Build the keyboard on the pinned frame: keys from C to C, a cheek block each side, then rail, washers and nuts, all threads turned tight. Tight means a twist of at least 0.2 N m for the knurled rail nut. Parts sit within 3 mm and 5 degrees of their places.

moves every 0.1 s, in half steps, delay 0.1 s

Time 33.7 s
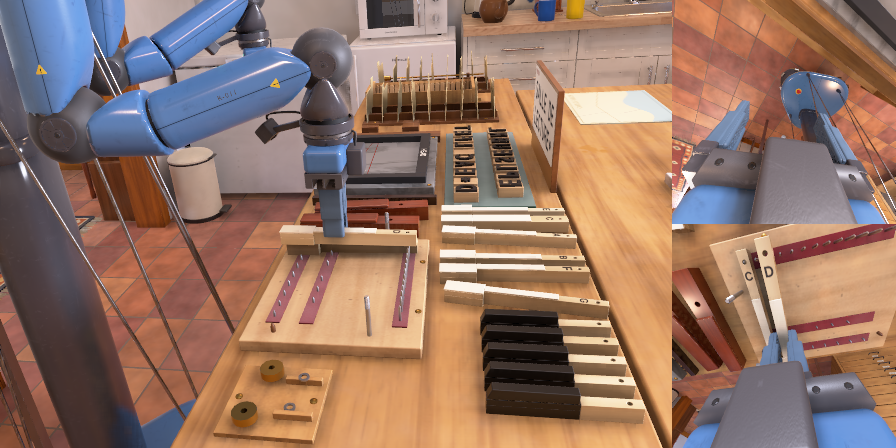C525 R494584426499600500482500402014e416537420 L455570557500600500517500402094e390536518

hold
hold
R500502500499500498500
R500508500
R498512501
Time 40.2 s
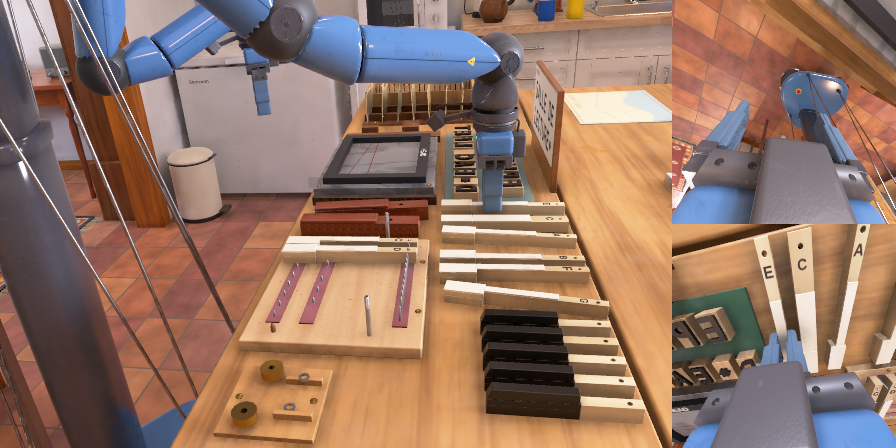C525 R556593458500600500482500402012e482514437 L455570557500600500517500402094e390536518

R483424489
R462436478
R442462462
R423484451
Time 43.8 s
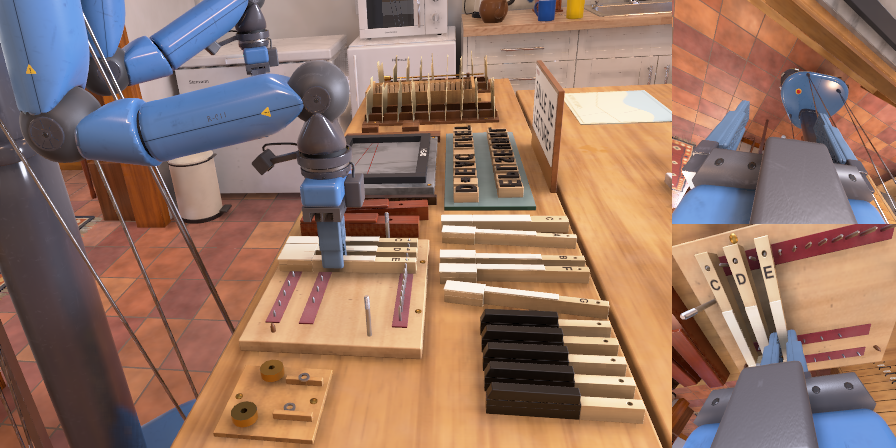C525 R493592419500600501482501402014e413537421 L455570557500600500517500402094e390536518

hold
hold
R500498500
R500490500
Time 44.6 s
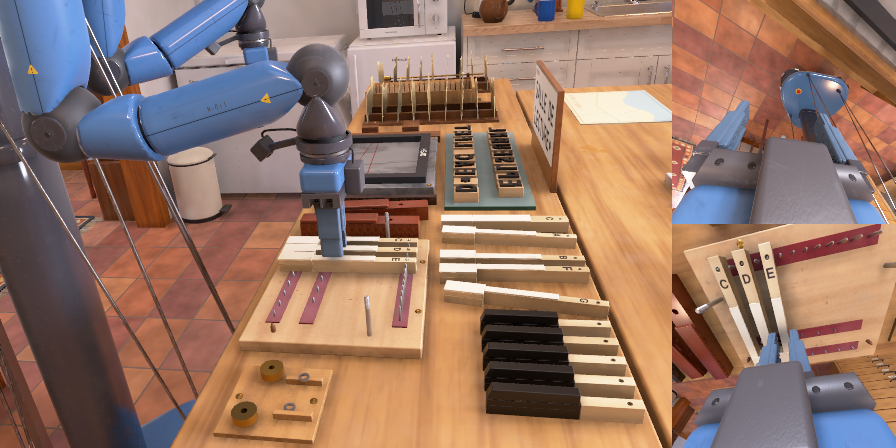C525 R494586419500600501482500402017e414537421 L455570557500600500517500402094e390536518

R564462494
R584480491
R594494490
R600500489
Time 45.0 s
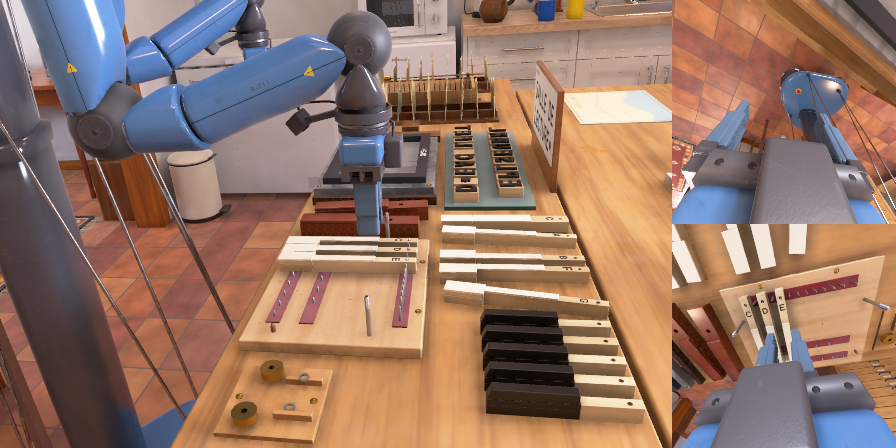C525 R509580417500600500482500402022e428537421 L455570557500600500517500402094e390536518

R601500491
R597498491
R595500491
R588506492
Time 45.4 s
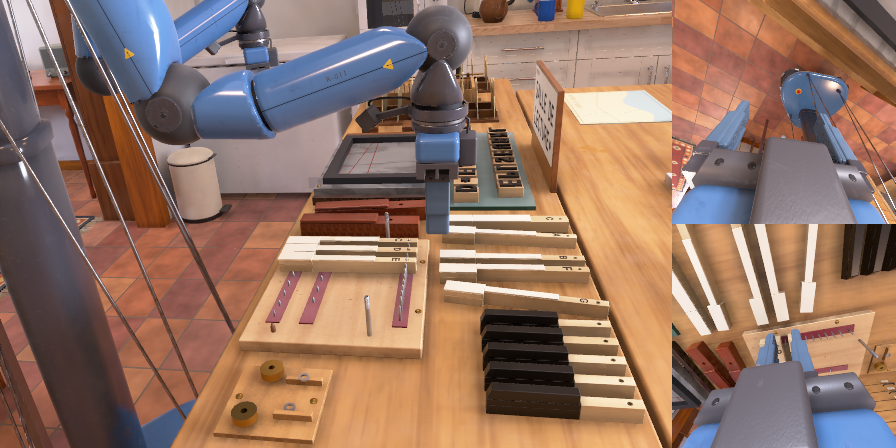C525 R530580415499600500482500402022e450534419 L455570557500600500517500402094e390536518

R580514492
R561530493
R543540495
R520536497
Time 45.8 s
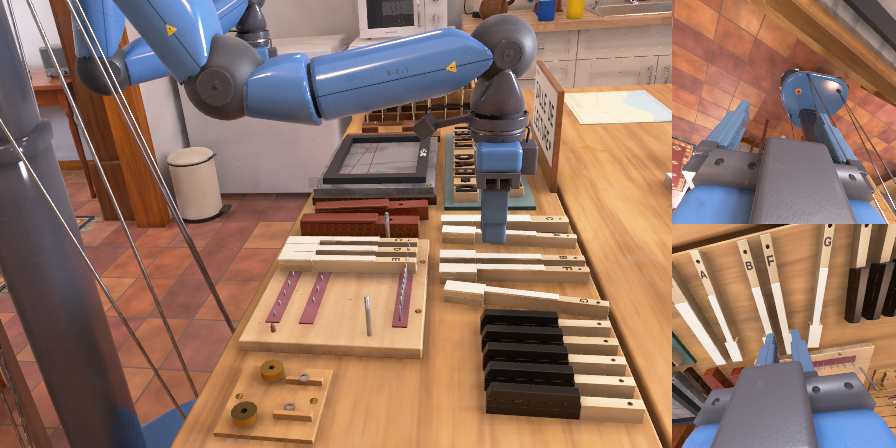C525 R546585413499600500482500402022e466527418 L455570557500600500517500402094e390536518

R506524498
R500512500
hold
hold
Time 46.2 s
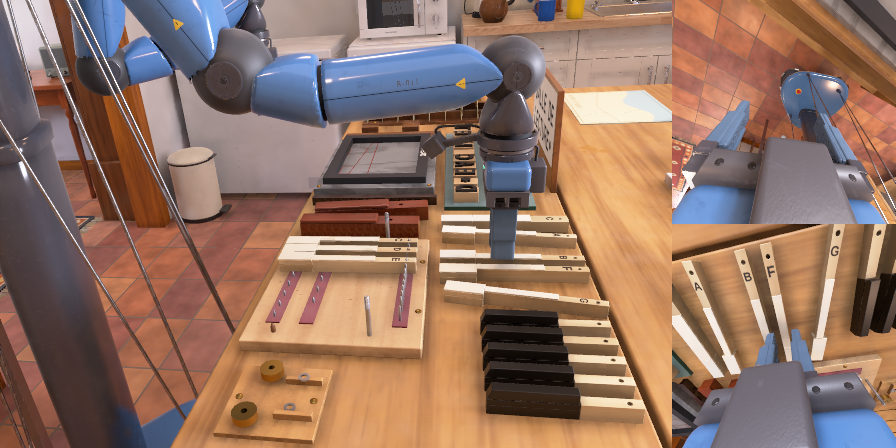C525 R548589413499600500482500402022e469525418 L455570557500600500517500402094e390536518

hold
R500508500
R498516501
R497520499
R497522499
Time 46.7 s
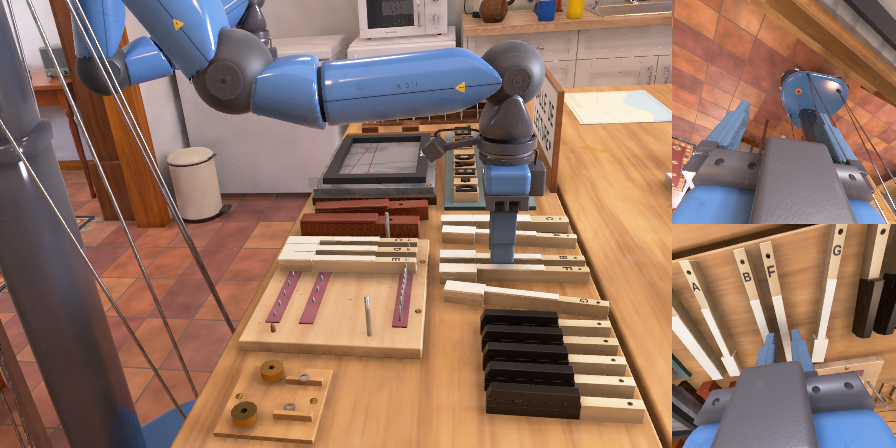C525 R548591413500600500482500402022e469525418 L455570557500600500517500402094e390536518

R500520500
R500516500
R500508500
hold
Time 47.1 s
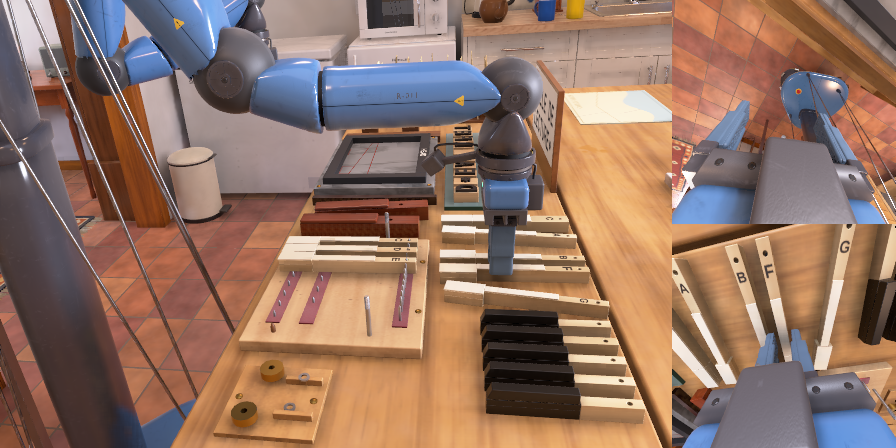C525 R548596413499600500482500402022e469525418 L455570557500600500517500402094e390536518

hold
R500498500502500499486
hold
hold
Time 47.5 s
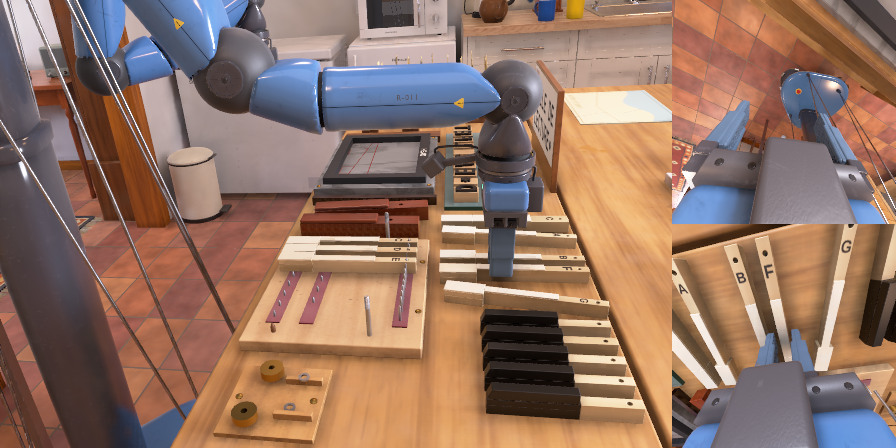C525 R548596413500600501482501402022e469525418 L455570557500600500517500402094e390536518

hold
hold
hold
R500498500
R500490500
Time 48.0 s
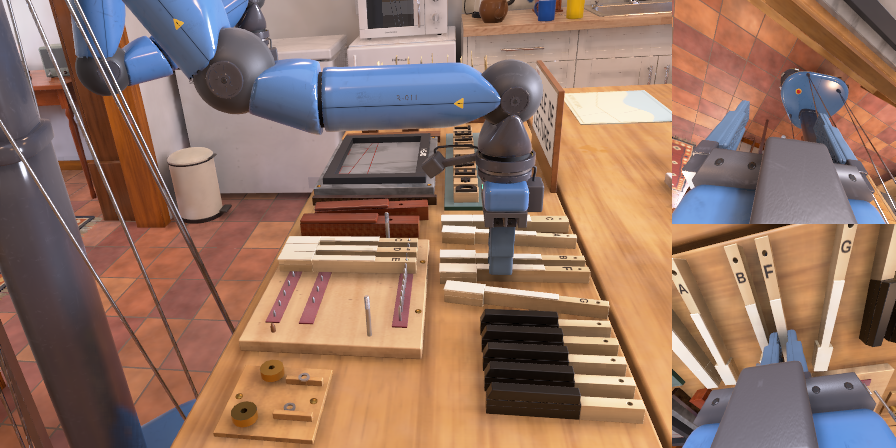C525 R548596413500600501482501402012e469525418 L455570557500600500517500402094e390536518

R500476500
R498454501
R496434499
R481426500
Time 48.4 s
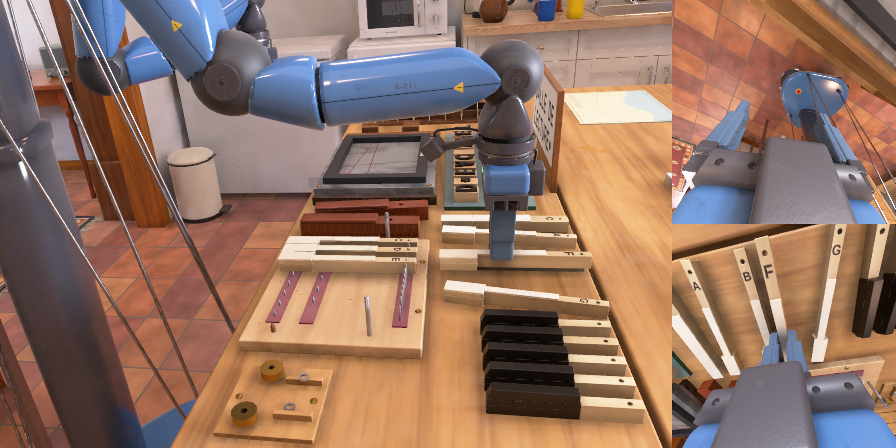C525 R548588413500600501482501402012e468526418 L455570557500600500517500402094e390536518

R462428501
R435452502
R410478505
R395494504
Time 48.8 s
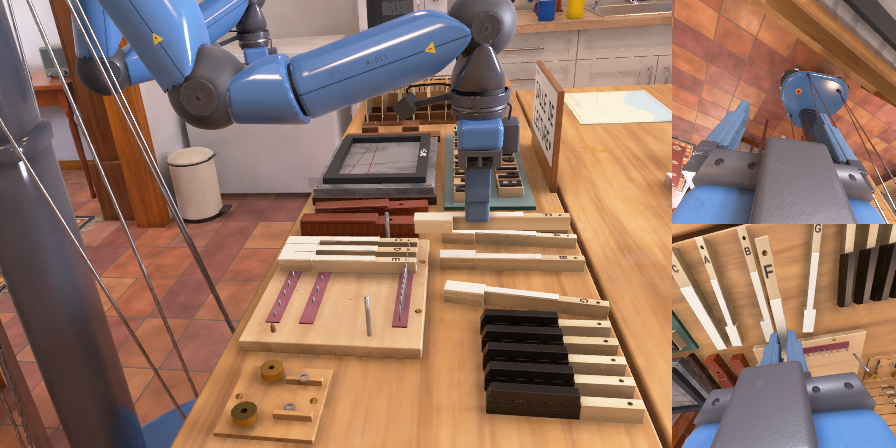C525 R537576413500600501482501402012e461529418 L455570557500600500517500402094e390536518

R389500504
R387502505
R387502505
R393504504499500503500
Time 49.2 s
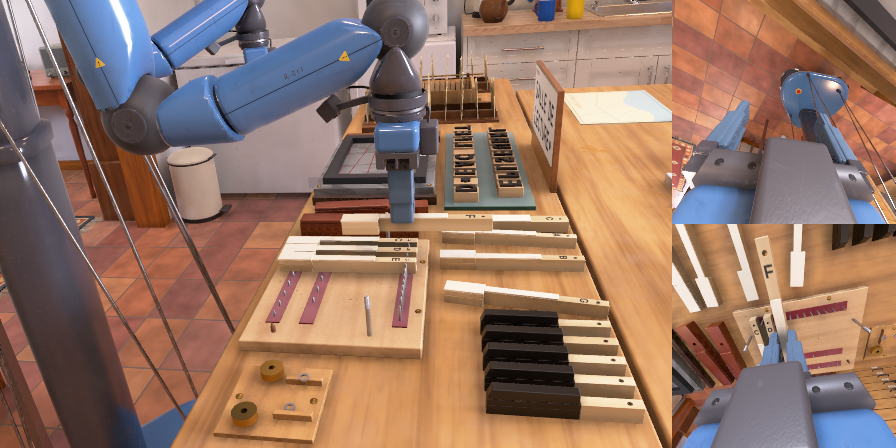C525 R513575415500600501482501402012e439536420 L455570557500600500517500402094e390536518

R403508503
R424524502
R448540502
R473540501
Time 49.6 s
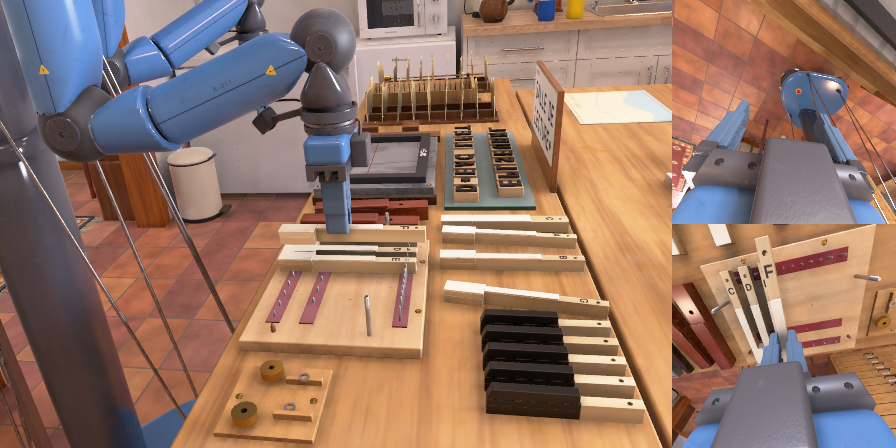C525 R494579415500600500482500402012e419537421 L455570557500600500517500402094e390536518

R490530502
R498516501
hold
hold
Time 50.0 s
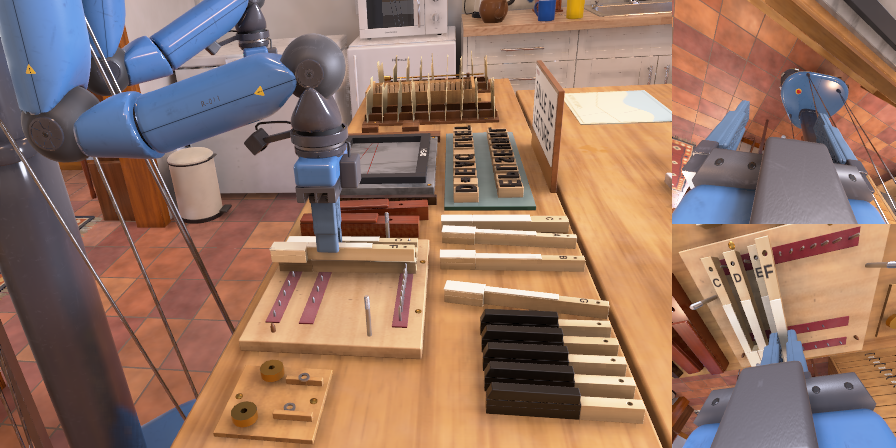C525 R492585416499600500482500402012e413537422 L455570557500600500517500402094e390536518

R500498500
hold
R500502500
R500508500499500498500
R500510500
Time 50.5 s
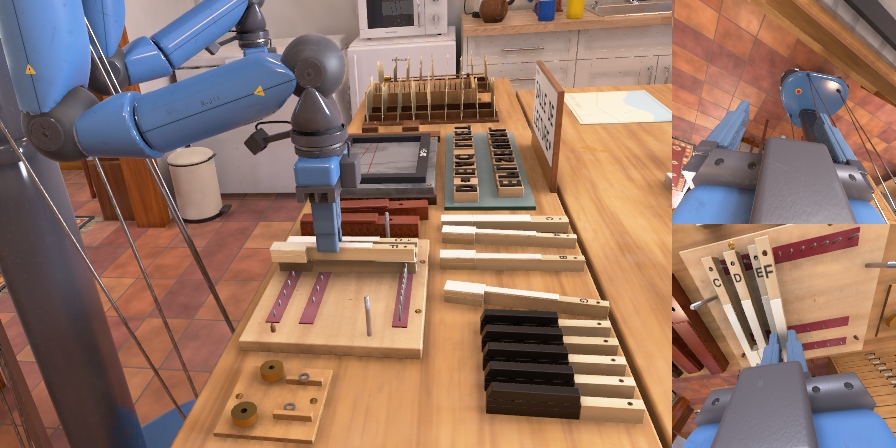C525 R492585416499600500482500402012e414537422 L455570557500600500517500402094e390536518

R500510500
R500512500
R500516500
R500516500
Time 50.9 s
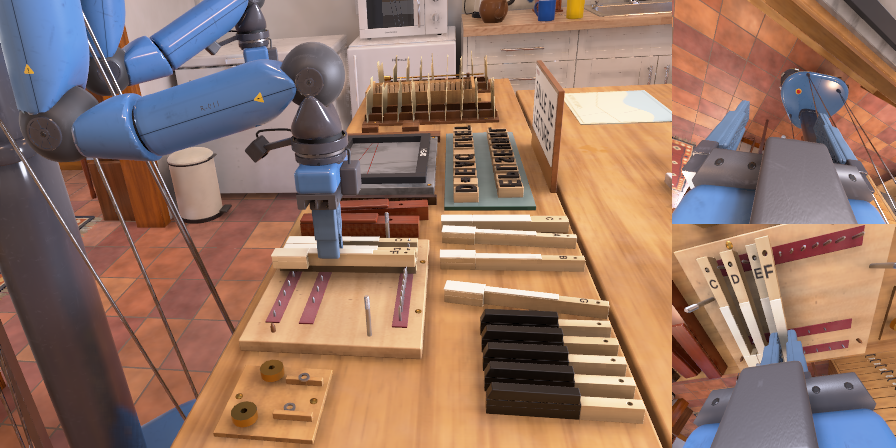C525 R492587416500600500482500402012e413537422 L455570557500600500517500402094e390536518

R500514500
R500508500
hold
hold
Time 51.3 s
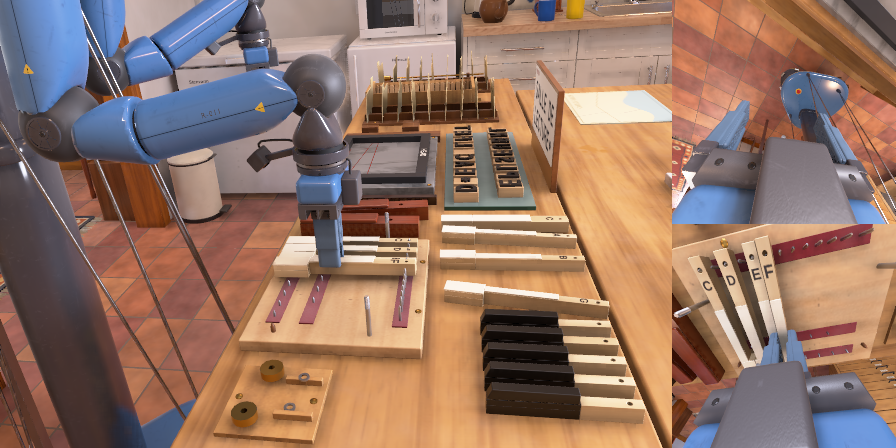C525 R492590416500600500482500402012e413537422 L455570557500600500517500402094e390536518

R500498500500500500510
R500498500500500500505
hold
R500500500
R500498500
R500490500
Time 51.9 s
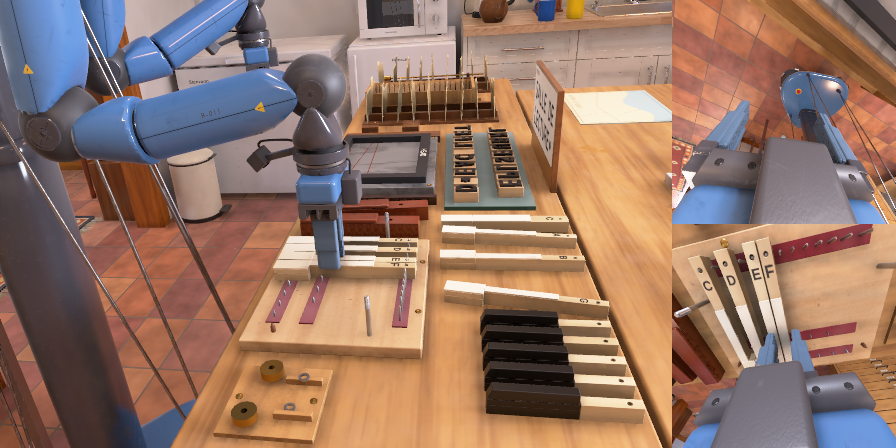C525 R492590416500600500482500402022e413537422 L455570557500600500517500402094e390536518

R502480499
R509464497
R521454493500500500507
R542460487500502500500
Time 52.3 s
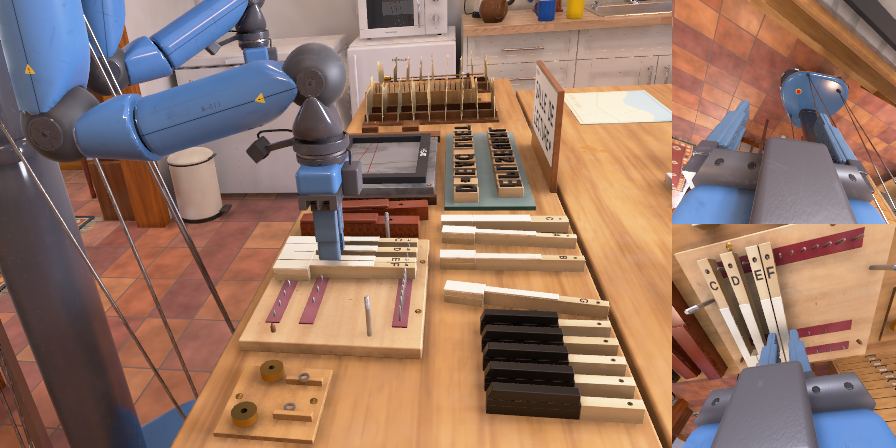C525 R493586415500600500482500402017e414537422 L455570557500600500517500402094e390536518

R563476481501506502500
R582490475501508502500
R594496471500508500500
R597498469500506500500
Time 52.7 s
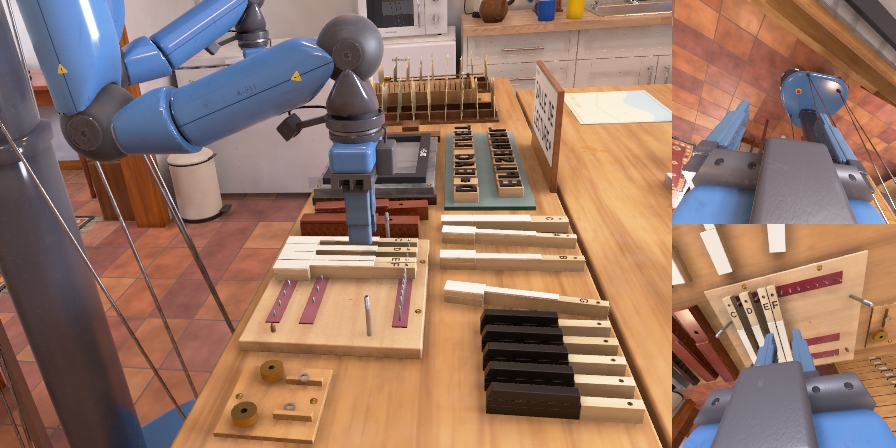C525 R506580411500600500478500402024e428537420 L455570557500600500517500402094e390536518

R597500469500506500500
R595500470499508498500
R592500471499508498500
R588504473499508498500
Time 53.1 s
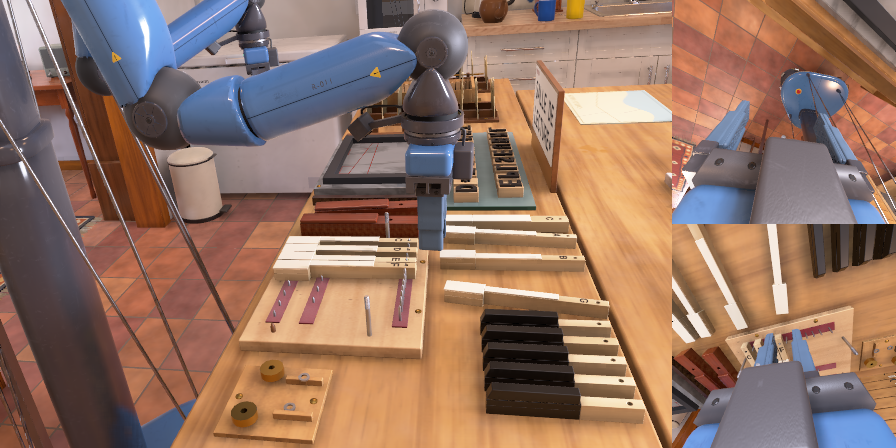C525 R527580404499600500473500404024e450534417 L455570557500600500517500402094e390536518

R580514475500506500500
R562530482500506500500
R542540487499506498500
R521536493499506498500
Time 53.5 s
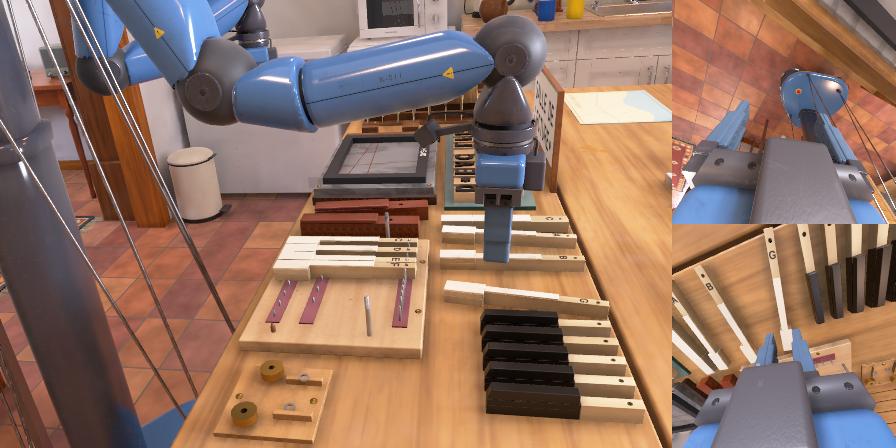C525 R544583399499600501468500405024e466526413 L455570557500600500517500402094e390536518

R506524498
R500512500
hold
hold
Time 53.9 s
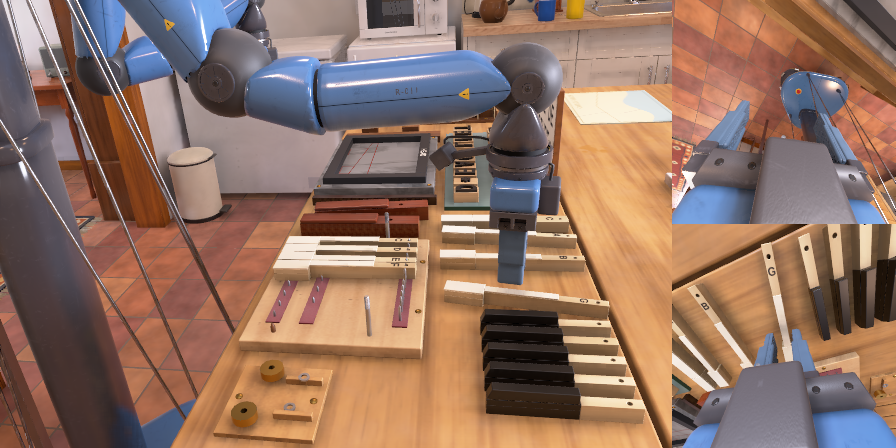C525 R547589398499600500466500406024e469525412 L455570557500600500517500402094e390536518

hold
R500510500
R498522501
R498526501
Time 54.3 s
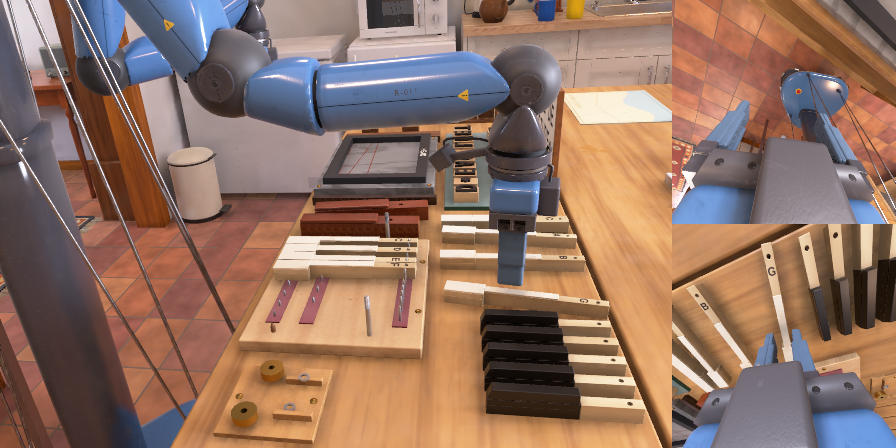C525 R547590398500600500466500406024e469525412 L455570557500600500517500402094e390536518

R498524501
R500520500
R500518500
hold
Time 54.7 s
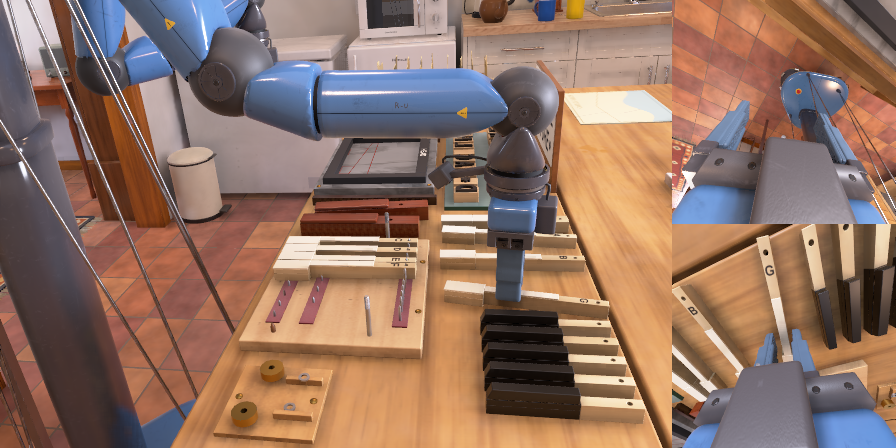C525 R547596398500600500466500406024e470524412 L455570557500600500517500402094e390536518

R500502500
R500500500499500498483
hold
hold
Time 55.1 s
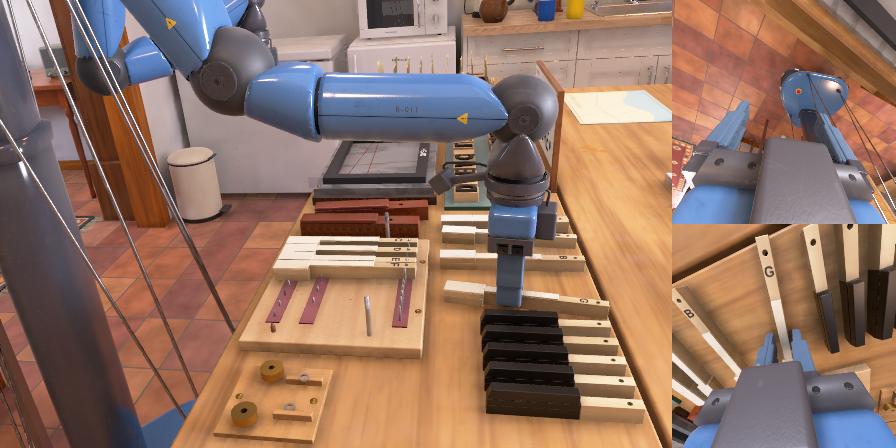C525 R547597398500600500466500406024e470524412 L455570557500600500517500402094e390536518

hold
hold
hold
R500496500
R499488498
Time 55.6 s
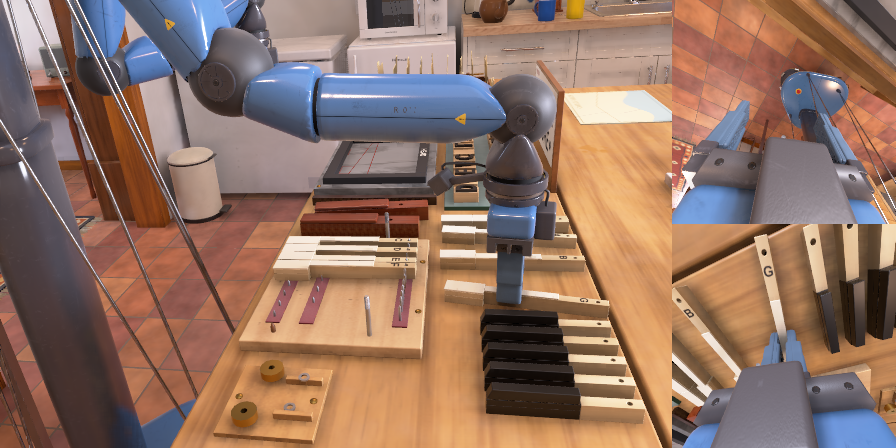C525 R547597398500600500466500406011e469525412 L455570557500600500517500402094e390536518

R499476498
R498454501
R496434501
R482424504
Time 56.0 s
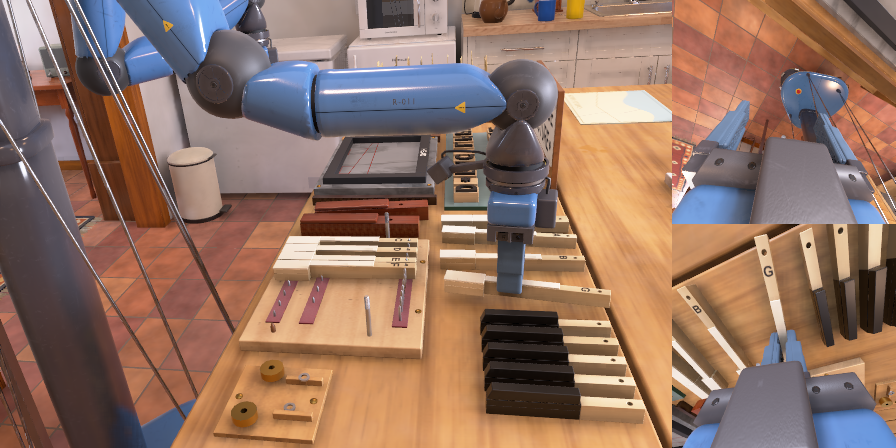C525 R547591397500600500466500406011e468525412 L455570557500600500517500402094e390536518

R460428508501498502500
R433454514501494502500
R411480517501492502500
R394494519501492502500
